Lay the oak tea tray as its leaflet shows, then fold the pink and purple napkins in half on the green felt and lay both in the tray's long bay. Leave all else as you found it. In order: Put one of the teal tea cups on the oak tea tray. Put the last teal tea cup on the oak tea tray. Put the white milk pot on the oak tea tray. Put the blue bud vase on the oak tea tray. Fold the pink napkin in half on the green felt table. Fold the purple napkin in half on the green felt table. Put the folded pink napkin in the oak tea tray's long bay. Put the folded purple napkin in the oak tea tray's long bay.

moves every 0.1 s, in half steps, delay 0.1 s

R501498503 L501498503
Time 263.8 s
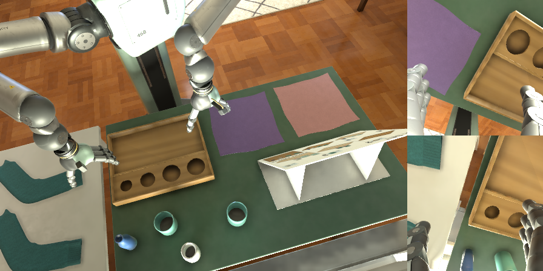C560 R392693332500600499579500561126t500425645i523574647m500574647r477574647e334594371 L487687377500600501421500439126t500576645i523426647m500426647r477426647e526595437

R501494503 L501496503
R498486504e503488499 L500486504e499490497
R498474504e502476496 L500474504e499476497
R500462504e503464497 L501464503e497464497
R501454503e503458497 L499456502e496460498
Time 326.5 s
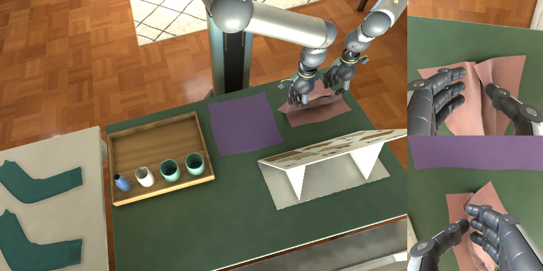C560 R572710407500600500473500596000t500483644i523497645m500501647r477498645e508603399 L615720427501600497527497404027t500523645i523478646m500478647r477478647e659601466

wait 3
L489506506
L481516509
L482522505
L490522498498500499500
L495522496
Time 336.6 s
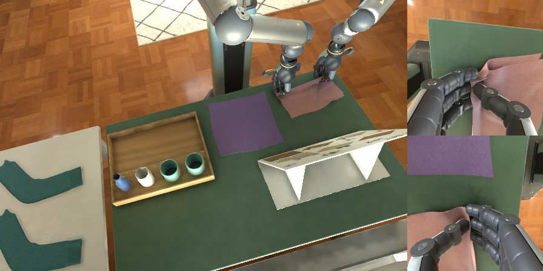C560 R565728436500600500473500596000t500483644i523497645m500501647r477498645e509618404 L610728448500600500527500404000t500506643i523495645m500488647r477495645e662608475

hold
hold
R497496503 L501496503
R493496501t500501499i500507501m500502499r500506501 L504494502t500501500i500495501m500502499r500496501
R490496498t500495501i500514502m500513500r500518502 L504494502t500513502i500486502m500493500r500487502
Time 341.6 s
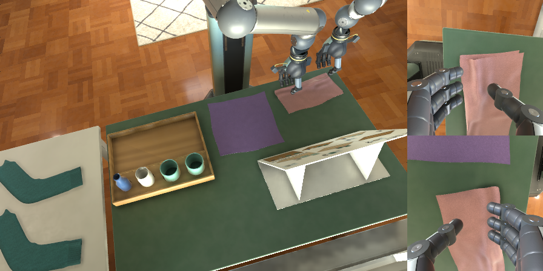C560 R571715429501600495473505596034t500473645i523525647m500525647r477525647e511611403 L611715451501600495527494404034t500527645i523475647m500475647r477475647e666604486

hold
R491480496t500497500i500503500m500503500r500503500 L491480496t500503500i500497500m500497500r500497500
R480460491t500493500i500506500m500506500r500506500 L482460490t500507500i500494500m500493500r500493500
R458450482t500490500i500509500m500510500r500509500e470450469 L465450476t500510500i500491500m500490500r500490500
R436452472500502500500t500489500i500511500m500511500r500511500e455440463 L444452463t500511500i500489500m500489500r500489500
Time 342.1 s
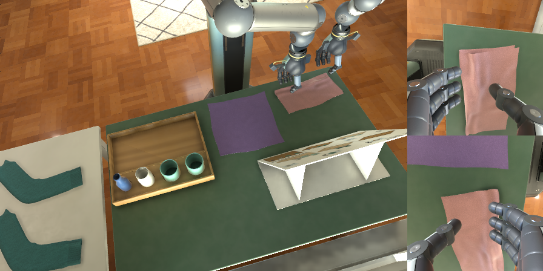C560 R568710427501600495473505596041t500470645i523529647m500529647r477529647e509609401 L609710449501600494527494404042t500530645i523471647m500471647r477471647e666602485

R419462465t500488500i500512500m500512500r500512500e432448460 L429460452t500512500i500489500m500489500r500489500
R411472459502502501500 L420468444503502499500e449496386
R407482458504502502500 L416480442503504499500e439498389
R404486459504504502500 L414486441503504499500e432496395
R404492459502504501500 L414490441502504501500e424484400
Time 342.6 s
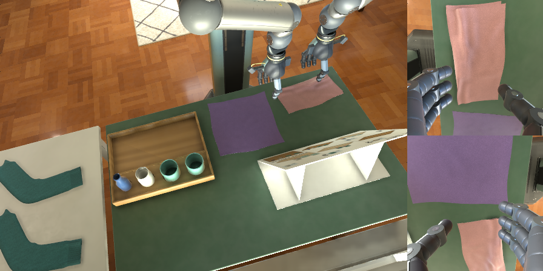C560 R545702416501600496475504597067t500457645i523542647m500542647r477542647e490596391 L589702434501600496525495403066t500543645i523459647m500459647r477459647e655602459

R406494460502504501500 L416494442502504501500e422486412
R406496460504504502500e390500496 L417496440502504501500e421494425
R405498457504504502500 L417498440502504501500e419502435
R405500457502504501500 L415498439502504501500e412484436
R407498458502504501500 L416498442502504501500e410480442
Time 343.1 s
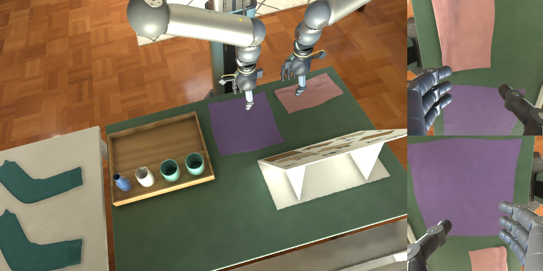C560 R520701404500600498478502598068t500457645i523542647m500542647r477542647e461594388 L566701418501600498521498402067t500543645i523459647m500458647r477459647e633600436

R410498461502504501500 L422496444502504501500
R419498465503504499500 L428498449
R432498471 L439498459502502501500
R450500479501502503500 L456498470
R474498489 L477498483499502502500
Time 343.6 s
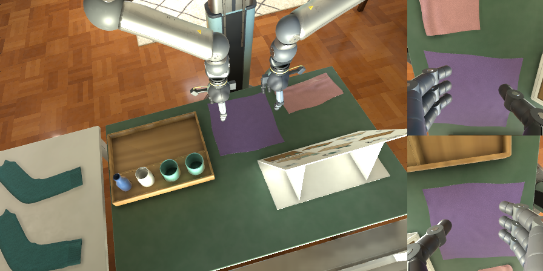C560 R497701394501600500481500598068t500457645i523542647m500542647r477542647e436591394 L546701404501600501519501402067t500543645i523459647m500458647r477459647e611598424

hold
R503498503500500500500
hold
hold
hold
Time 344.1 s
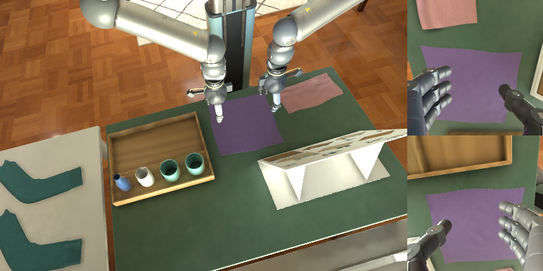C560 R496701393500600500482500598068t500457645i523542647m500542647r477542647e433590396 L545701402500600500518500402067t500543645i523459647m500458647r477459647e608598423

hold
R505498504 L505500504
hold
hold
hold
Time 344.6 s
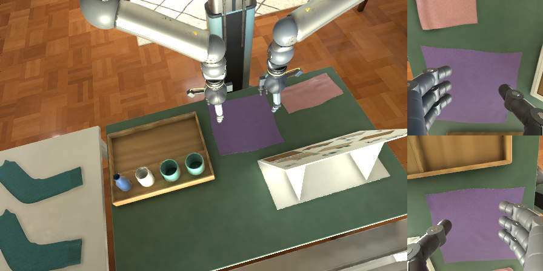C560 R496701393500600500482500598068t500457645i523542647m500542647r477542647e433590396 L545701402500600500518500402067t500543645i523459647m500458647r477459647e608598423

hold
R503520499500498500500 L501520503
R504546495 L504546502500498500500
R506568492502498501500 L506572502502496501500
R507582490502496501500e536544492 L506584502502496501500
R505586493502496501500 L505588504502496501500
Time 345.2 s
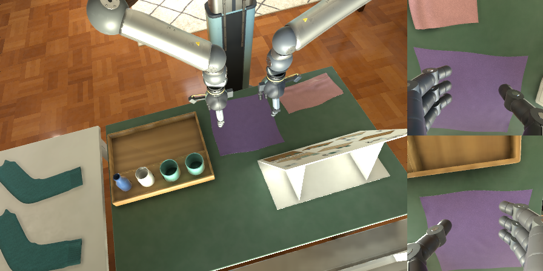C560 R496710392500600501480499598068t500457645i523542647m500542647r477542647e436596395 L545710402500600501520501402067t500543645i523459647m500458647r477459647e607604424

R504576495500496500500 L503578503
R503558499 L501560503
R501538503 L501538503
R501518503 L501518503
R501504503
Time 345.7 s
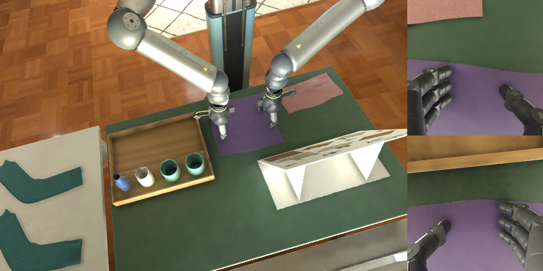C560 R497729390499600502478498597068t500457645i523542647m500542647r477542647e443606394 L546729402500600502521502402067t500543645i523459647m500458647r477459647e602615426

Li500499500
hold
R501504503t500502500i500498500m500499500r500498500 Lt500498501i500502500m500502500r500502500
R500502504t500505500i500495500m500495500r500495500 L502504505t500495500i500505500m500505500r500505500
R501502509t500509500i500492500m500492500r500491500 L501502509t500491500i500509500m500509500r500509500
R500502511t500512500i500489500m500489500r500488500 L500502511t500488500i500512500m500511500r500512500
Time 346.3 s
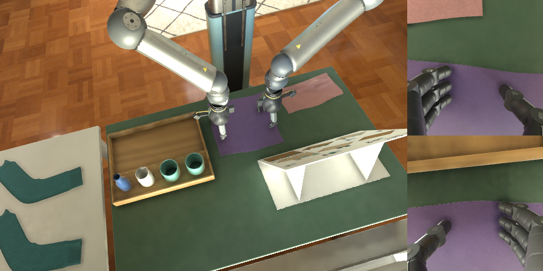C560 R497729390500600501478499598067t500457645i523541647m500541647r477542647e443607394 L546729403500600502521502402066t500543645i523459647m500459647r477459647e602616426

R499502513t500501500i500488500m500488500r500488500 L501502509t500501500i500512500m500512500r500512500
R497502512t500498500i500488500m500488500r500488500 L500504511i500512500m500512500r500512500
R497502512i500488500m500488500r500487500 L502504512i500513500m500512500r500513500
R498502510i500494500m500488500r500487500 L501504509i500513500m500511500r500512500
R499502508i500494499m500493499r500493499 L502504505i500506499m500506499r500507499
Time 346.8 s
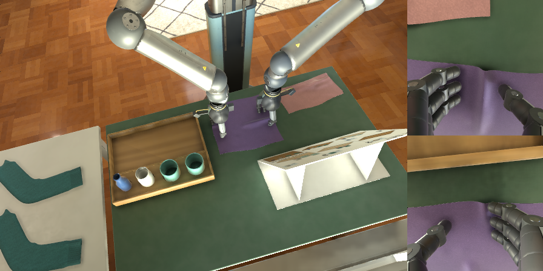C560 R497729392500600502478498597054t500457645i523525647m500528647r477529647e442607395 L545729405499600502521502402051t500543645i523472647m500474647r477473647e603616426

R500504504i500495500m500493499r500493499 L503504503m500505499r500506499
R500504504t500505500i500497499m500496499r500496499 L502504505t500491499i500506498m500504498r500506498
R499502506t500514498i500494498m500493498r500492498 L501504507t500482497i500509497m500507497r500509497
R499502508t500523496i500491496m500489496r500488496 L501504509t500475495i500511497m500510497r500511496
R497502512t500524495i500490497m500489496r500488496 L500502515t500477495i500510497m500509497r500510497
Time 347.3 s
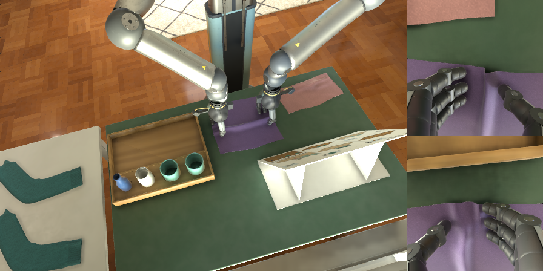C560 R497729394500600502478498597043t500459645i523518646m500519646r477521647e441607395 L545729406499600501521501402039t500540644i523480646m500483645r477482646e603616427

R496502514t500520496i500490498m500490498r500490498 L499502517t500481496i500509498m500509498r500509498
R499500513t500514497i500491499m500491499r500491499 L499500513t500487497i500509499m500508499r500508499
R501498509t500510498i500491499m500492499r500492499 L501498509t500506505i500493504m500490504r500491504
Ri500492499m500493499r500492499 Lt500506505m500488504r500488504
R501498503t500502501i500495501m500495501r500496501 L501498503t500503504
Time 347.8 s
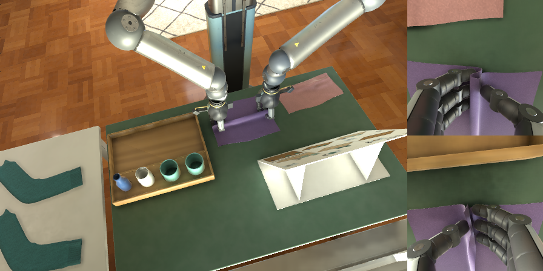C560 R496730396499600502478498598002t500484640i523504643m500504643r477506643e441608395 L545730408499600502521502402006t500517641i523492644m500493644r477493644e603617427

Rt500498502i500498502m500497501 Lt500500501i500500501m500501501r500501501
Rt500496503i500500502m500498501r500500502 Lt500494498i500505499m500507499r500507499
Rt500496503m500498501 Lt500494497m500508498r500508498
Rt500496502 Lt500496499m500505499r500506499
R500500500t500497501i500500501r500500501 Lt500500501i500501500r500503500
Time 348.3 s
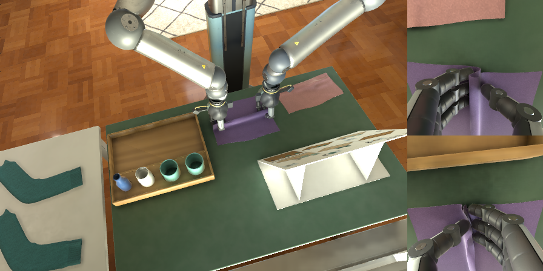C560 R496729396499600502478498597002t500483643i523500645m500502645r477502645e441608395 L545730409499600502521502402008t500516642i523490645m500490645r477489646e604617427

Rt500497501m500499501 Lt500503502i500500501m500499501r500501501
Rt500497501i500500501r500500501 Lt500503502
Rt500497501 Lt500503501
Lt500503501
Rt500499500m500499500r500499500 Lt500501500i500501500m500501500r500501500
Rt500503499i500498499m500497499r500498499 Lt500498500i500502500m500503500r500503500
Rt500505499i500497499r500497499 Lt500497499i500503499r500504499
Lt500497499
Rm500496499 Lt500497499i500503499m500502499r500504499
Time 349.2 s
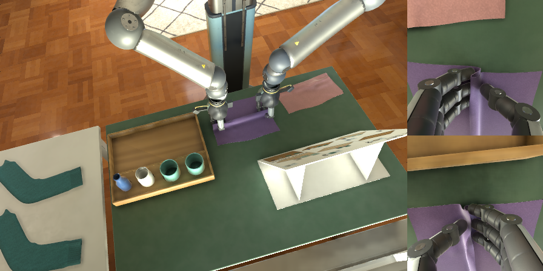C560 R496729396499600502478498597002t500481643i523499645m500501646r477501645e441607395 L545730409499600502521502402005t500515643i523491646m500493646r477491646e604617427

Rt500503499i500498500r500498500 Li500502500
hold
R501500498 L501500498m500501500
Rm500495499 Li500501500r500504499
Rr500498499 Lt500498500m500501500
Lr500502500
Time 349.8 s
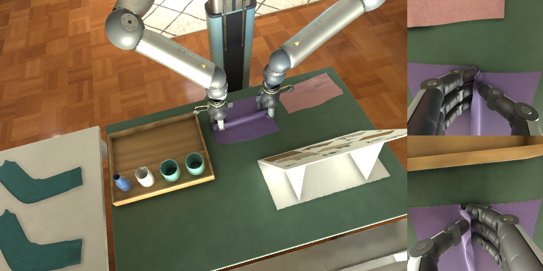C560 R496729396499600502478498597000t500483643i523497645m500501646r477499646e441607395 L545730408499600502521502402001t500513642i523494645m500494645r477494645e603617427

Rt500503499 Lr500502500
Li500502500m500502500
Lt500498500
Lr500501500
Li500502500m500503500r500502500
Lt500497499m500503499
Li500502500
Lm500504499r500501500
hold
R501500498 L501498503t500496499i500502499
R500494500496500498500 L501494503498500499500r500501500
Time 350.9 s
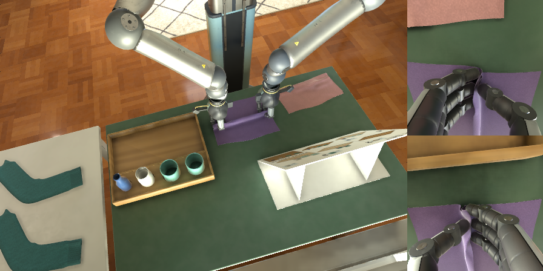C560 R496729396499600502478498597000t500483643i523497645m500500647r477498645e441607395 L545729408500600502521502402000t500512643i523497646m500495646r477498645e603617427

R501488498 L502486501496500498500
R502476494 L502474496e502482494
R506464487 L505464489r500501499e506472492
R508452475e501466492 L508450475m500505498e507464490
R507448468 L510446467
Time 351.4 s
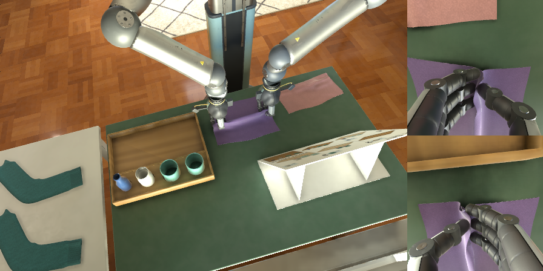C560 R497724394500600500478500597000t500483643i523496645m500500647r477498645e439604395 L545725407500600500521500402000t500512644i523498645m500494646r477499645e604613426

R505466478 L508466477
hold
R501498503
hold
hold
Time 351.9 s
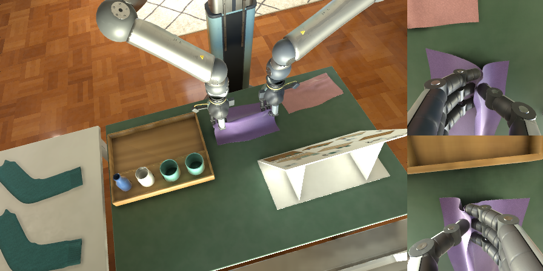C560 R497717390500600501478499597000t500483643i523496645m500500647r477498645e439599394 L546717402500600500521500402000t500512644i523498645m500494646r477499645e605608424

hold
hold
R504498502 L501500503
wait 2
R502496501 L502496501
R502478494 L503478493
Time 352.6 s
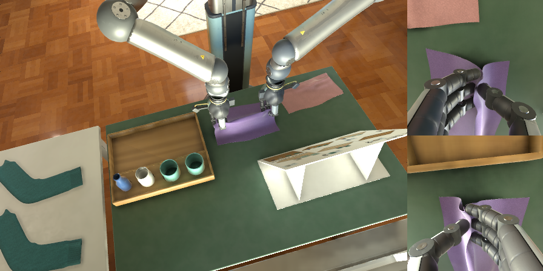C560 R498717390500600501478499597000t500483643i523496645m500500647r477498645e439599394 L546718402500600500521500402000t500512644i523498645m500494646r477499645e605608425

R504458485 L506458481
R507442475 L509442473
R509432469 L510432467
R508430471499502502500 L509428469
R506440481 L507438475
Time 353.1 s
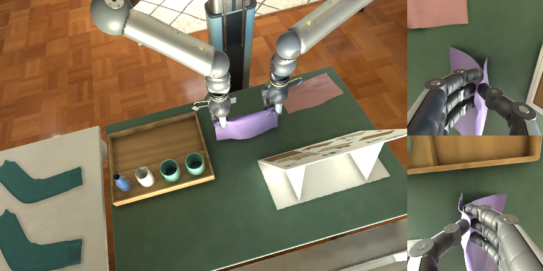C560 R499706384500600500478500597000t500483643i523496645m500500647r477498645e438593394 L548706396500600500521500402000t500512644i523498645m500494646r477499645e607601423

R500488511e503492499 L500486504
R492536540e497518501 L492536538
R489554556e497534503 L487556560
R488552564e496536505 L488554564
R486546568e493532506 L489548567
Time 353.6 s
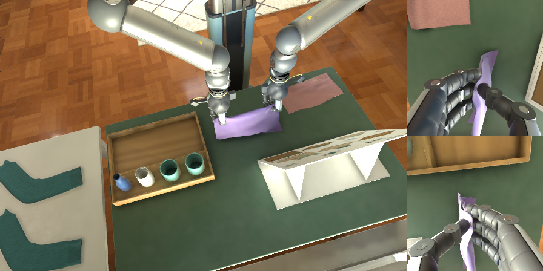C560 R498706389500600501478499598000t500483643i523496645m500500647r477498645e437593394 L547706400500600501521501402000t500512644i523498645m500494646r477499645e607601424

R485546570e495534507 L487546571
R489546567 L486546568
R487548566 L487550566
R486546562 L488550562
R488546558e489546515 L488546558
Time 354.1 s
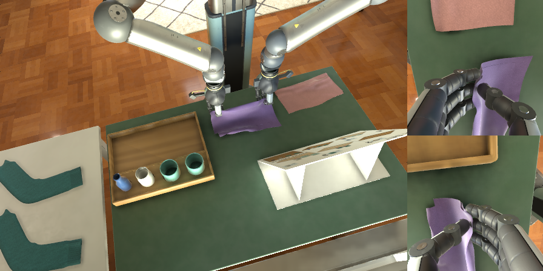C560 R494719406499600500478500598000t500483643i523496645m500500647r477498645e436603396 L543719417500600500521500402000t500512644i523498645m500494646r477499645e606612426

R492536549e486546518 L490536548
R493524536 L492524538
R496512520499498497500 L498512521
hold
R501498503500500500500
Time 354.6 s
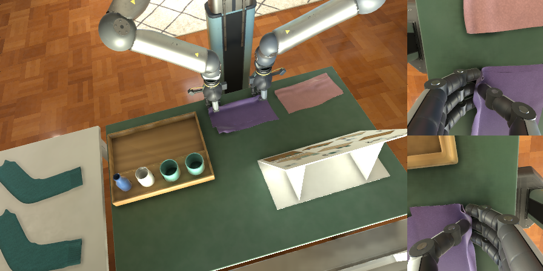C560 R491728417500600500478500598000t500483643i523496645m500500647r477498645e433612400 L540728429500600500521500402000t500512644i523498645m500494646r477499645e604620428

hold
hold
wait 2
Rt500502500i500502500m500499498r500502501 L503498503t500497499i500499501m500503499r500498501
R497496501t500497501i500513502m500509500r500512502 L506496502t500504500i500490502m500494500r500489502
R496494500t500492502i500519501m500519500r500521502 L509496504t500512501i500485501m500486500r500481502
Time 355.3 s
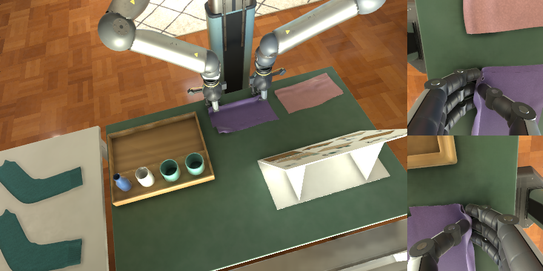C560 R491728417500600500478500598000t500483643i523497645m500500647r477498645e433612400 L540728428500600500521500402000t500512644i523498645m500494646r477499645e605620428

R494494499t500490502i500521501m500522500r500524501 L509494504t500514501i500480501m500482500r500485501
R491494501m500517500 L509494504i500484500m500485500r500485500e507490499
R491492501i500513500m500510500r500510500 L509492504e507490499
R497484501i500508500 L505484504i500496500e508488497
R499472502 L503472503
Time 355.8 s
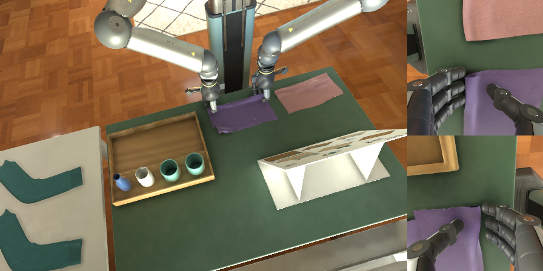C560 R489727417500600500478500598031t500475645i523520646m500523647r477523647e431610400 L543727429500600500521500402031t500525645i523476646m500476646r477478646e607618428

R503454497 L502456496
R507442490 L501444487
R514446473 L502444470
R523454458 L500452454
R523464458 L502466455
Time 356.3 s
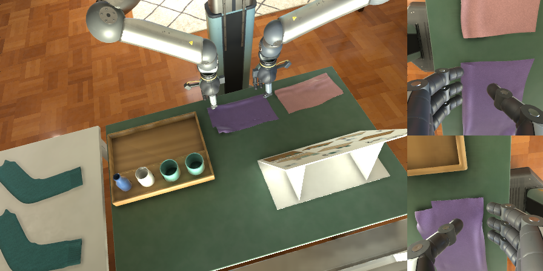C560 R490715414500600500478500598034t500474645i523525646m500525647r477525647e429604399 L543715425500600500521500402033t500526645i523475646m500475646r477475646e608610426

R518476469 L502476466
R509488484 L501486483
hold
hold
hold
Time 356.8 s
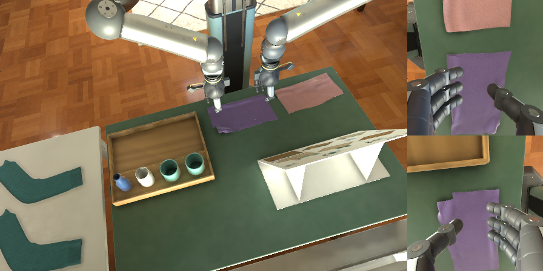C560 R494710406500600500478500598034t500474645i523525646m500525647r477525647e431600398 L543710417500600500521500402034t500526645i523475646m500475646r477475646e608606425

R503514497514500504500 L502518496512500503500
R506532492525500507500 L503534493525500507500
R507538488532500507500 L505540489532500507500
R507540488532500507500 L502542490532500507500
R505542493525500507500e551526487 L501546494525500507500
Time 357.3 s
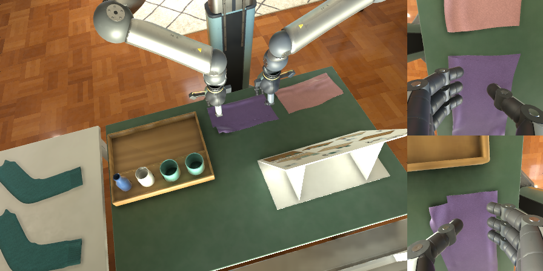C560 R495716405496599516478483596034t500474645i523525646m500525647r477525647e437603396 L543716416497599516521516404034t500526645i523475646m500475646r477475646e606610425

R503544497517500505500e548526490 L499548497517500505500
R502540501508500501500e532524496 L500540500509500504500
R502530501 L503532499
R508516492 L507518494
R514504482 L513504486
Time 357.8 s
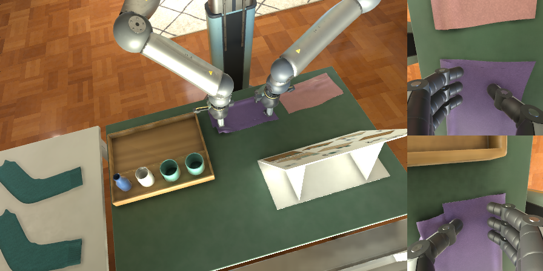C560 R495727404493595530479469593034t500474645i523525646m500525647r477525647e446609394 L543727415493595531520532407033t500526644i523475646m500475646r477475646e599617426

R521500472 L521502476t500503501
R525500463t500497501 L527502468t500505502
R524500465t500496501 L523500471t500506502
R517498475 L520498478t500507502
R510492487t500494501 L511494490t500508502
